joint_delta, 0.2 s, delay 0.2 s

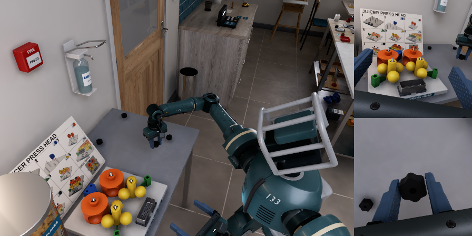R joints 65 94 -59 102 -88 97 -99, 343 -517 128, -3 -1 -100, 95 30 -3, 35. L joints 76 54 -70 138 35 -27 -130, 400 -3 302, 48 -87 -7, -87 -48 -7, 110. Torso joints 320. Base. Camera 630 425 1078, -30 -72 -62, -93 36 4

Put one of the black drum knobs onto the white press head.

R601305498406436610437465 L505501500500505500500500 T498 B500500500
